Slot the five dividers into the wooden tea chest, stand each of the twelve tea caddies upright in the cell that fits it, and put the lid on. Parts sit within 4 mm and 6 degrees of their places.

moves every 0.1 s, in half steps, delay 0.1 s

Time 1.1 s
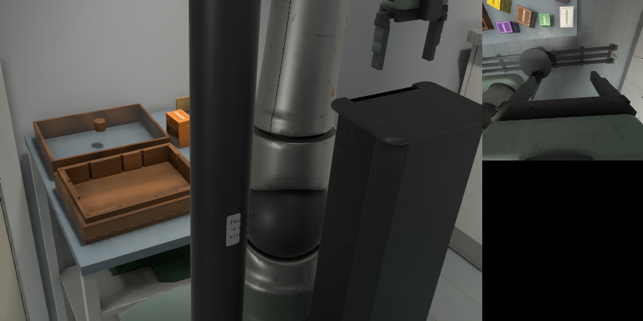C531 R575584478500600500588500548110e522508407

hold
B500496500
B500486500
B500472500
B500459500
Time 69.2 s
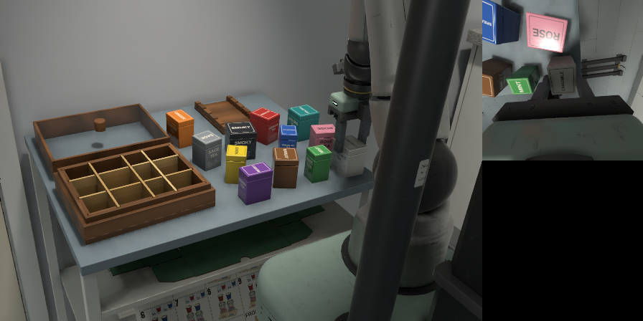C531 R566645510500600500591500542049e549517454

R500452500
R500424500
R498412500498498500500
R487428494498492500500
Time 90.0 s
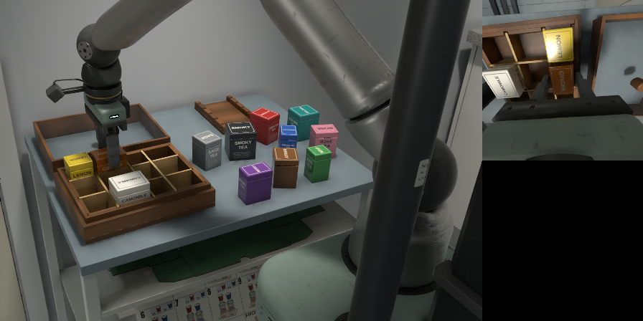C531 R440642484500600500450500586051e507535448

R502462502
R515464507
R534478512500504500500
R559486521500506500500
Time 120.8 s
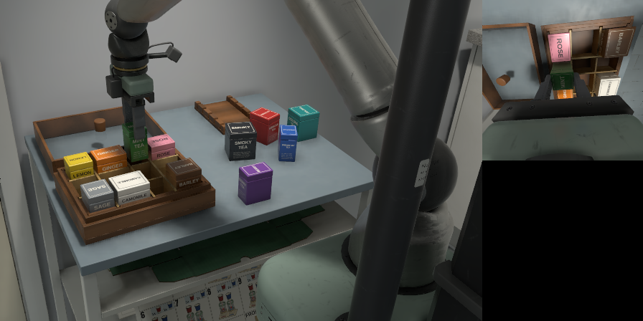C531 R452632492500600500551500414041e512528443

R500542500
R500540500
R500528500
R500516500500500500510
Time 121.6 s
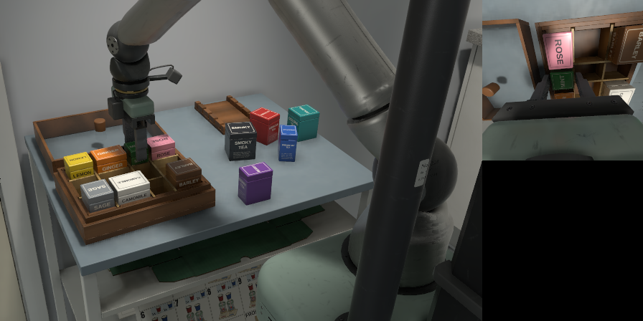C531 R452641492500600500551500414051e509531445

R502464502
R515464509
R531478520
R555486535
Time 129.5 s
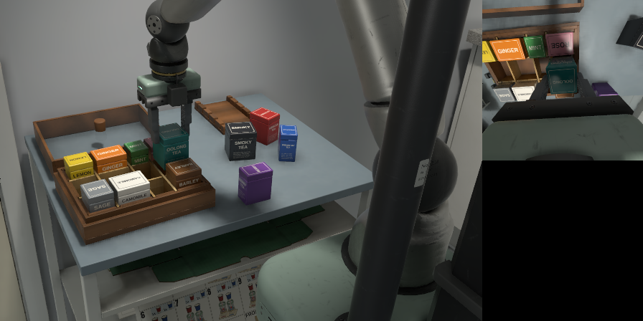C531 R470632486500600501586500551053e530519446

R500540500
R500540500
R500528500
R500516500500500500510
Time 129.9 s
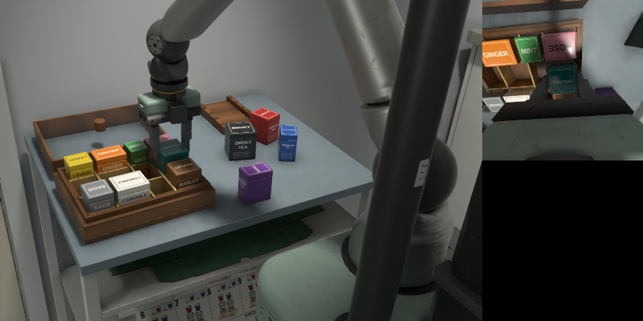C531 R470640486500600501586500551053e527522449

R500506500
hold
hold
hold
hold
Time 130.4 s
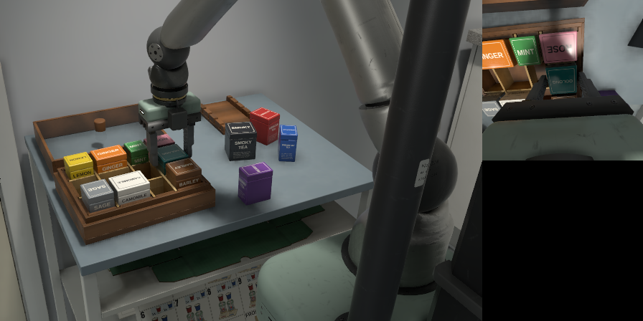C531 R470642486500600501586500551063e526522449

R500480500
R502462502
R510464510500504500500
R520478522500508500500
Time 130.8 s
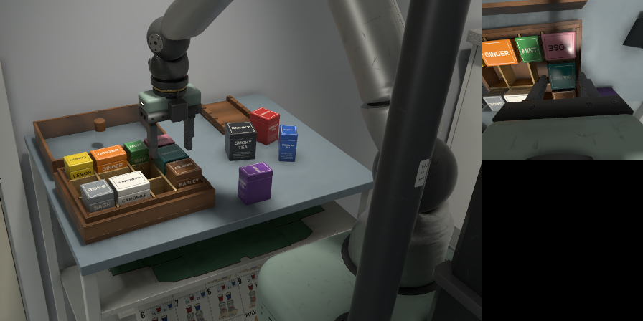C531 R471636487500600501587500550063e529520447

R535488539500512500500
R549494552500514500513
R556498561500514500500
R559500564500514500500
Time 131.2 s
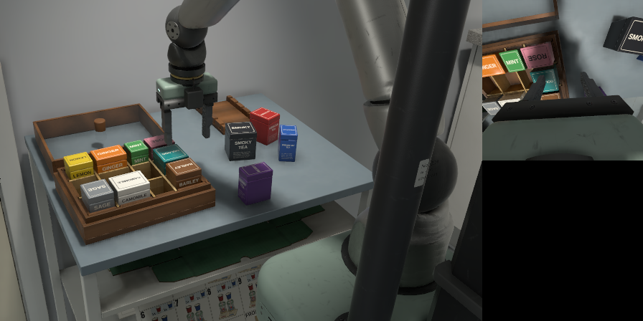C531 R481634497500600501591500541076e534519449

R561502564498514500500
R561504564498514500500
R561506566500514500500
R561506564500514500500
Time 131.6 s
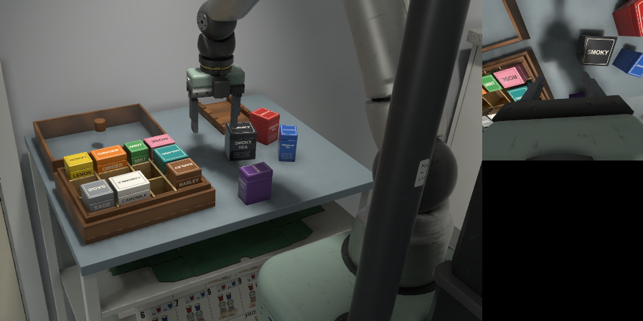C531 R495635512500600500595500531076e538520455

R553508557500514498500
R544510547500514498500
R531514532500512500500
R520512522502508500500
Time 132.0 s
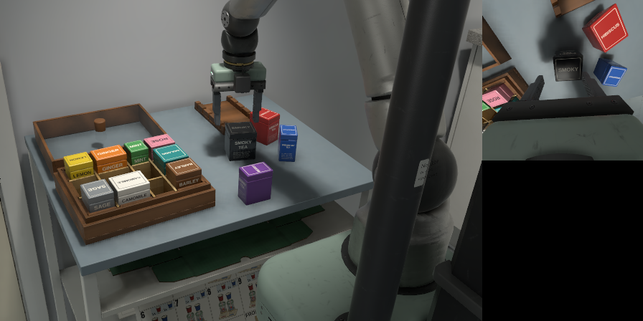C531 R505637522500600499598500521076e540522460

R510508510500504500500
R504504503500502500500
hold
hold
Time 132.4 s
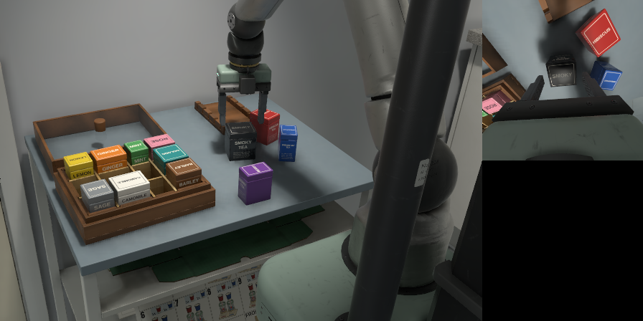C531 R506638523500600500598500519076e540523461

R500516500
R500532500
R498532500
R498522500500498500500
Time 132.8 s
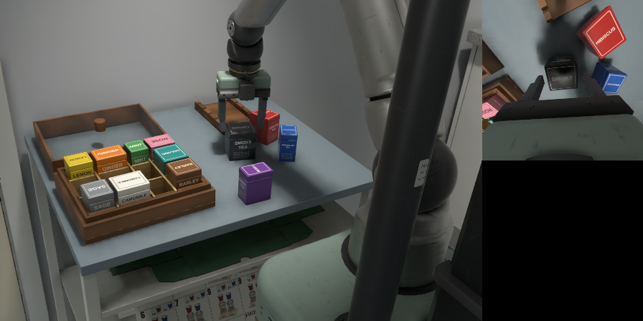C531 R506643523500600500598500519076e538525464

R500512500
R500506500
hold
hold
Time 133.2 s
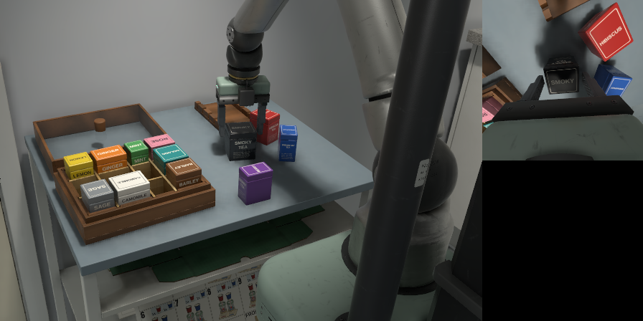C531 R506645523500600500598500520076e538525465

R500500500500500500474
hold
hold
hold
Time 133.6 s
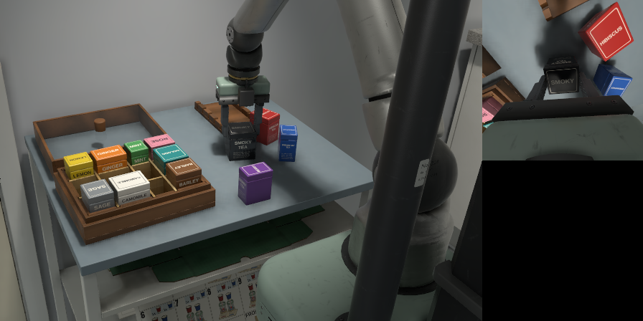C531 R506645523500600500598500520061e538525465

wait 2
R500478500
R500452500
R500424500
R498410500
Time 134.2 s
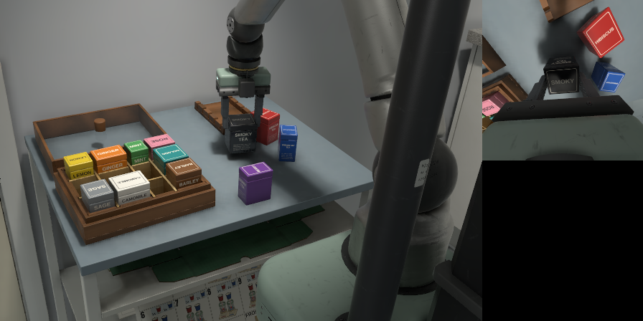C531 R506635523500600500598500520061e540522460

R490424490500498500500
R475446479500494500500
R456466461500492500500
R440476448500490500500
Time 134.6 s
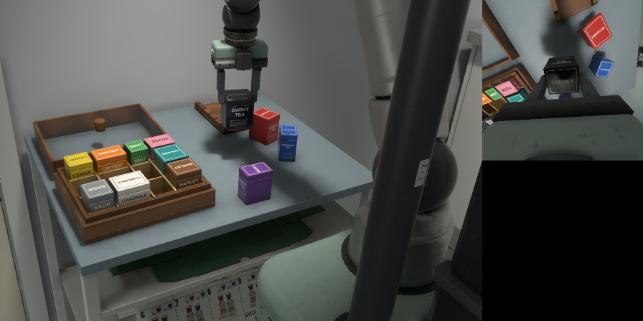C531 R500622518500600500597500524061e542517453

R432484441500490500500
R428488438498490500500
R427490436498488500500
R425494435500488500500
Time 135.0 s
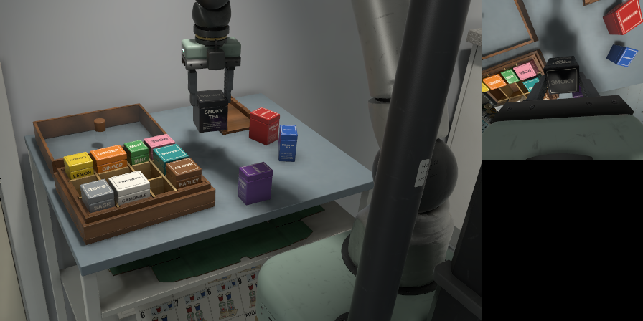C531 R485619505500600500595500532061e538517447

R427496436500490500500
R427498436500490500500
R427498436500490500500
R427500436500490502500
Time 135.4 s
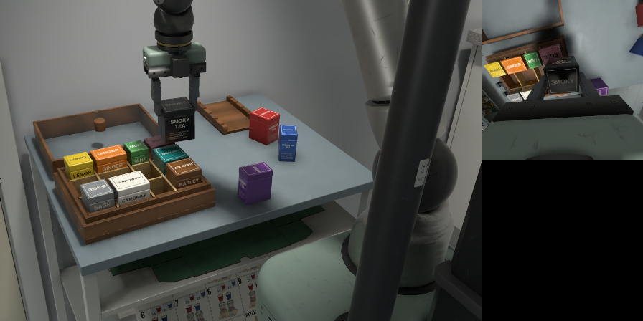C531 R468619491501600500592499539061e533517444

R427502436500488502500
R428504438500488500500
R435506443500490500500
R448508454500490500500
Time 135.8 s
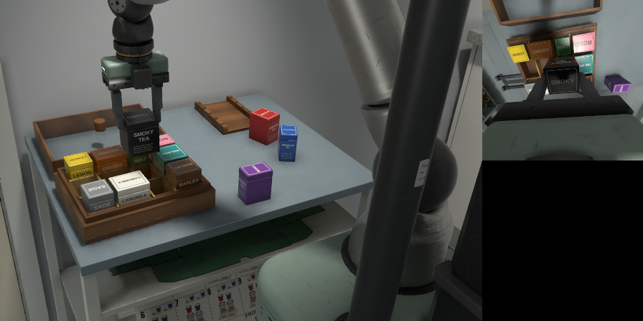C531 R453620477500600500589500547061e525520442

R463512469500492502500
R475516479500494502500
R488510490
R497502495500498500500
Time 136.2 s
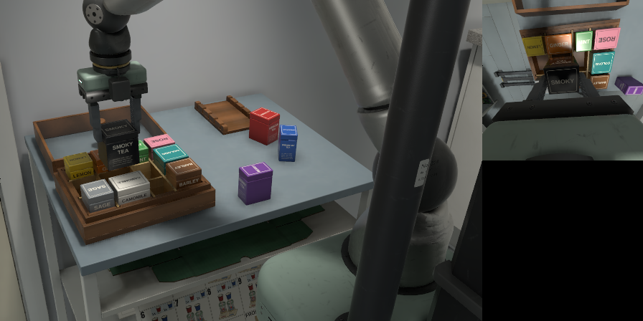C531 R447623472500600500586500551061e521522442

R500498500
hold
R500502500
R500516500
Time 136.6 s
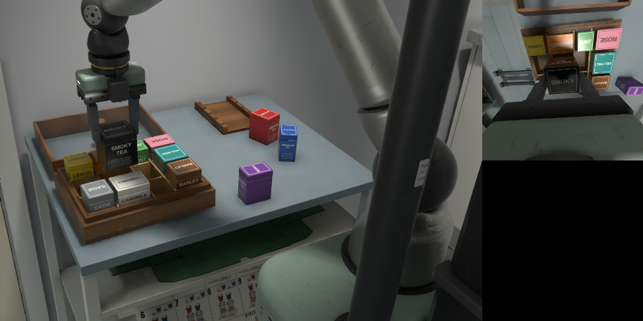C531 R447623472500600500586500551061e521522442

R500532500498500500500
R500540500
R500538498
R502538498
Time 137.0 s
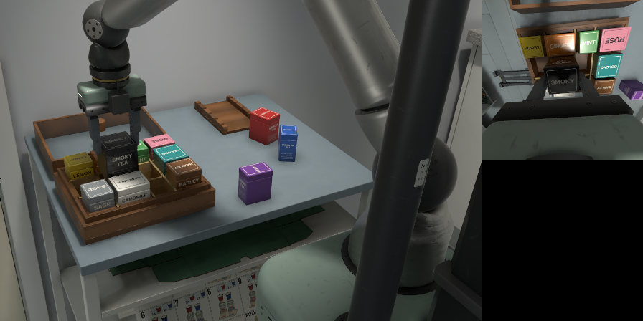C531 R447630472500600499586500551061e518524444

R500540500
R500540500
R500540500
R500530500
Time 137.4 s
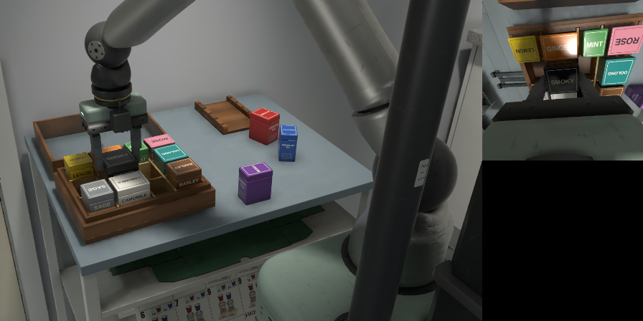C531 R447639472500600499586500551061e515527446

R500516500500500500510
hold
hold
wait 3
R500482500
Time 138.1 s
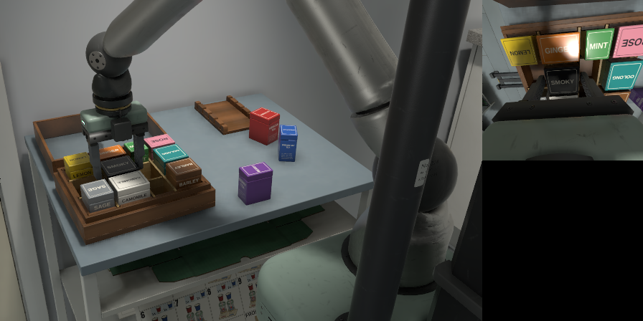C531 R447641472500600499586500551071e514528446

R502464502
R515464509500494500500
R530476516500486498500
R550486528500480500500
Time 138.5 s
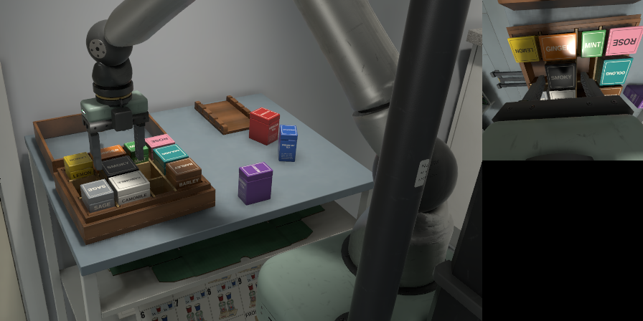C531 R449635473500600499584500554071e519525446

R566492541500476500493
R578496549500474500500
R580498549500474500500
R585500548500474500500
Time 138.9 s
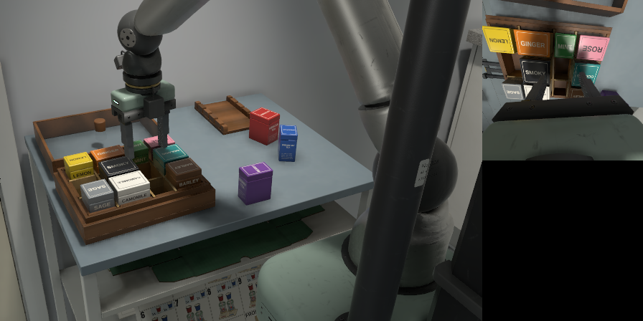C531 R464634482500600499573500569064e529520448

R584502550500474500500
R584500550500474500500
R584500550500474498500
R584500550500474498500
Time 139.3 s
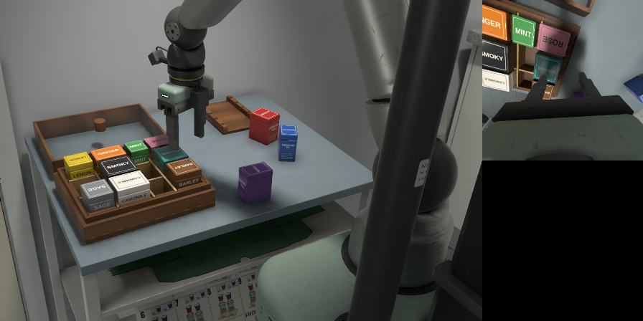C531 R483634493500600499558501582064e539518450

R584502550500474500500
R584502550500474500500
R583504548500474500500
R582504550502474500500
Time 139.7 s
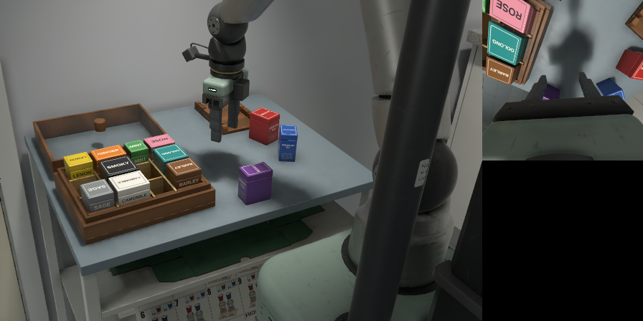C531 R501634504500600499540501592064e547516453

R584504550502474500500
R584504550500474498500
R582506550500474498500
R574508542500474500500
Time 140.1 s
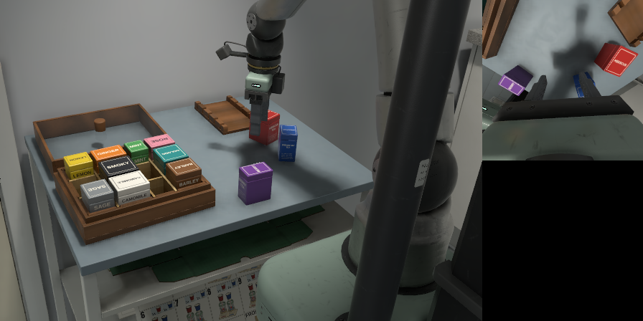C531 R520635515500600500521500598064e555517457

R561510536500474500500
R542512526500478500500
R527512517500484500500e519508516
R515508509e513504508
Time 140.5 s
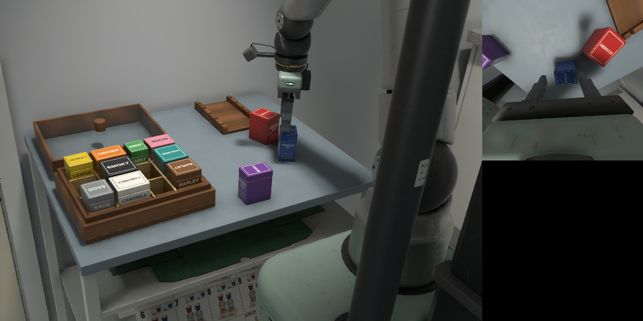C531 R532638522500600499503501600064e560519461

Re504500503
hold
hold
R500516498
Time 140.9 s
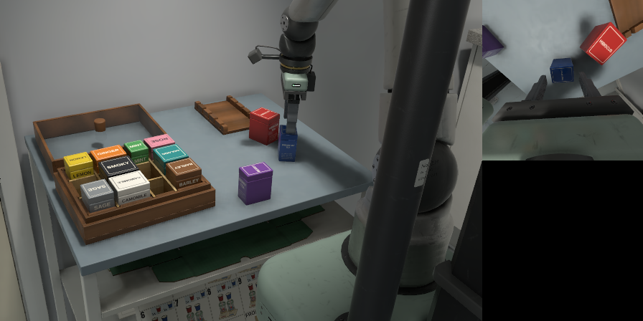C531 R533638523500600500501500600064e560519462

R498532498
R498532500
R500522500
R502514500
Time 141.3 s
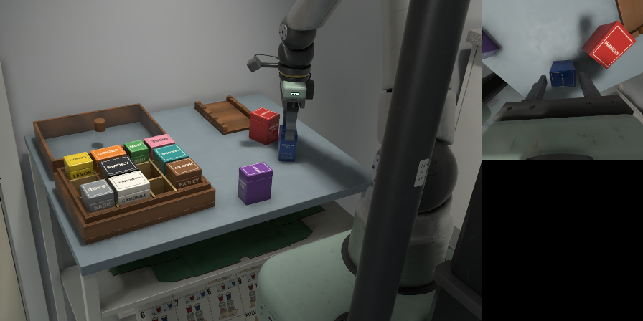C531 R533644522500600500501500600064e560521465

hold
R500502502502500498500
R500500500502500498474
R500500500500500500500
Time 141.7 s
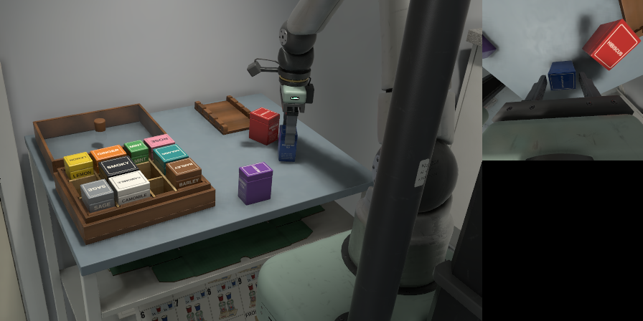C531 R533645523501600500501500600064e559521465

hold
hold
hold
hold
R498476500
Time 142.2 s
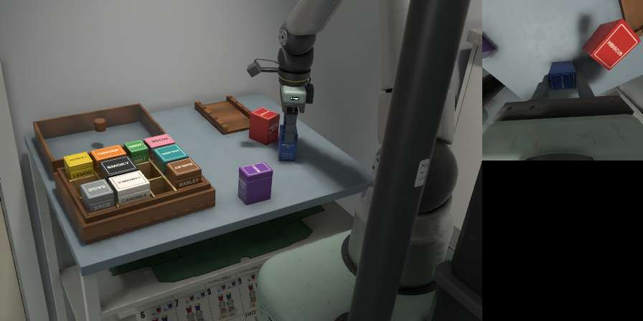C531 R533645523500600500501500600049e559521466

R498450500
R500426498
R500412498
R488422490500496500500
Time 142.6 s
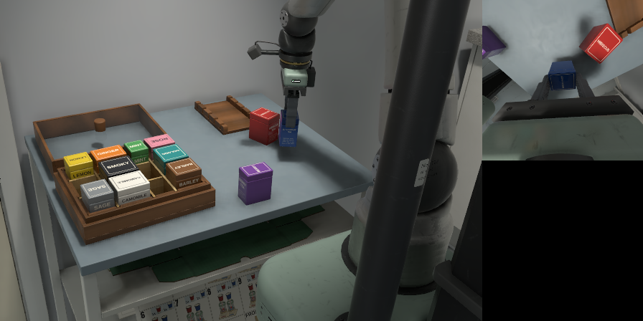C531 R533630522500600500501500600049e561516456

R472446476500490500500
R451466458498486500500
R435476445500484500500
R425484435500484500500
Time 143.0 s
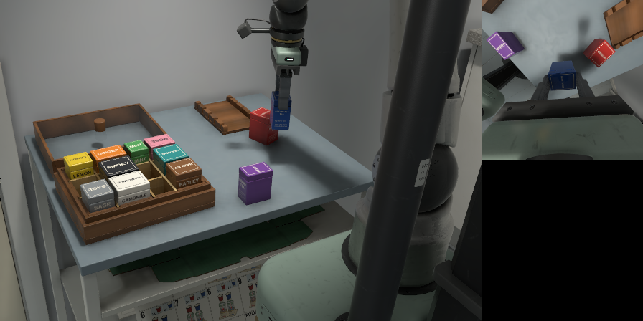C531 R523621514500600501492499600049e559513448

R419488430500482500500
R417492430500482500500
R415494429498482500500
R417496430498482502500
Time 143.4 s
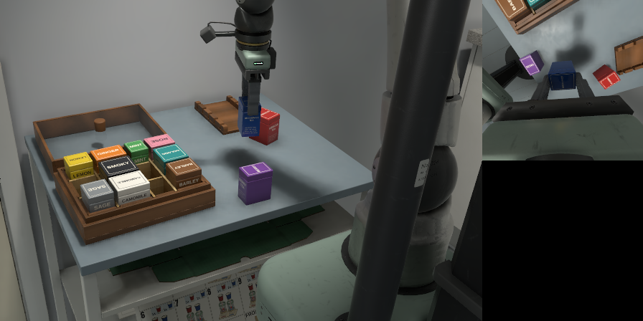C531 R504619499501600500478500598049e555511442

R417496430500482502500
R417498430500484500500
R417500430500484500500
R417504430500482500500
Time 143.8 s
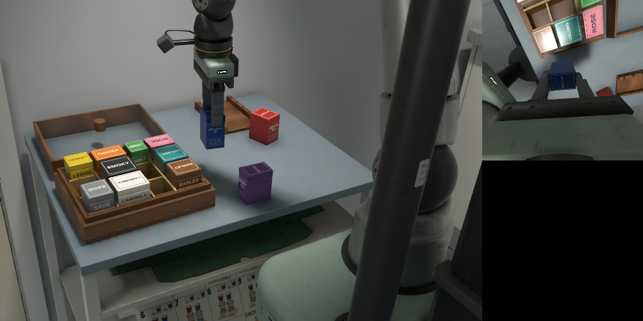C531 R486619483501600501466500594049e550511441

R419504430500482500500
R430506440500482502500
R442510449500484502500
R458512464500486500500
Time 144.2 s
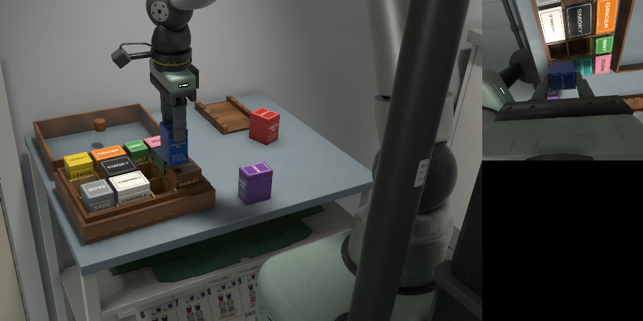C531 R471620470500600501454499589049e543514443

R472514476498490500500
R488510490
R496504497500498500500
hold
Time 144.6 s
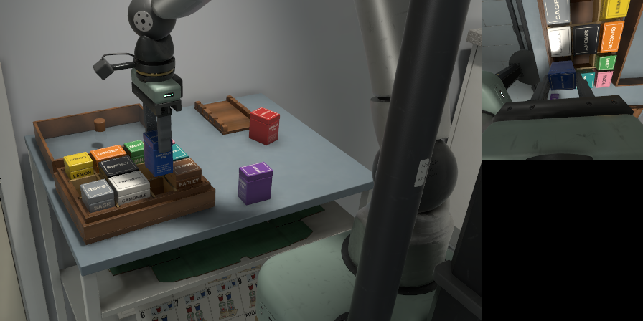C531 R467622466500600500449500586049e540515444

hold
R500516500500500502500
R498532500
R498538500
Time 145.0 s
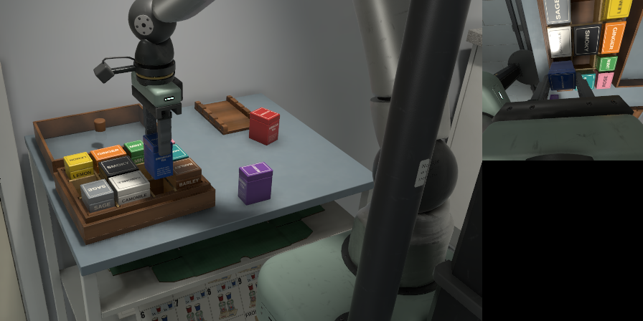C531 R467626466500600500449500586049e538516446

R500538500
R502540500
R500540500
R500540500
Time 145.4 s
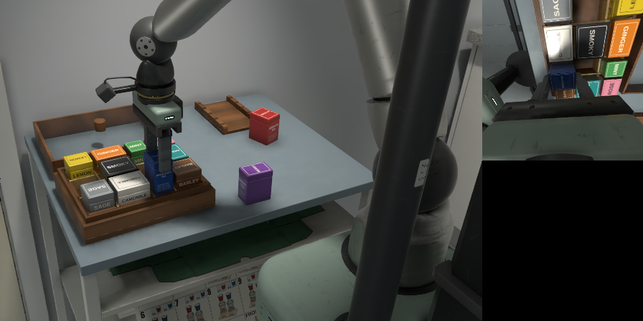C531 R467635466500600500449500586049e534519449

R500540500
R500530500
R500516500500500502510
hold
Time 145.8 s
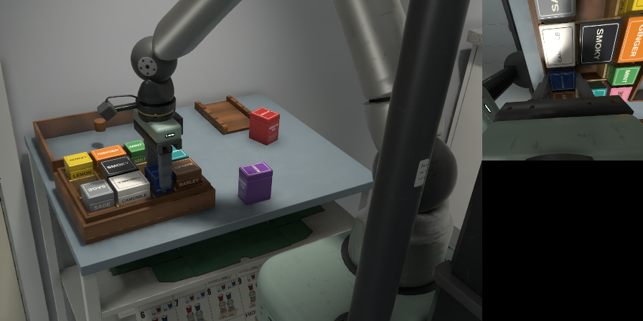C531 R467641466499600500449500586059e532521452

hold
hold
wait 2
R500482500
R502464500
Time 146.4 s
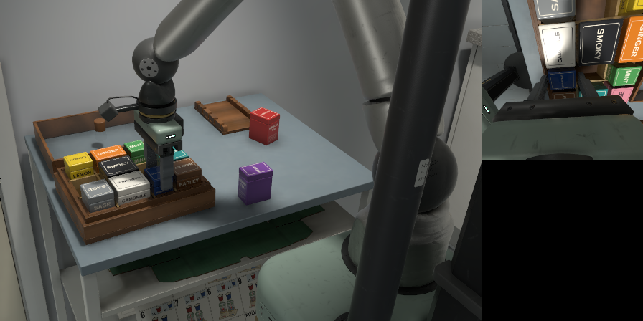C531 R467641466499600500449500586059e532520451

R516466503
R533478510
R558488517500502498500
R580494521500502498493
